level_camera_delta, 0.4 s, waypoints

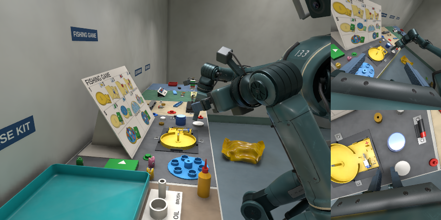R 140 313 908, -22 97 5, 23 0 97, 25. L 132 136 536, -23 36 90, 90 -27 33, 110. Base. Camera 374, 0 30 95, 100 -1 0

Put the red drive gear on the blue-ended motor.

R564504594516520545500 L500500500
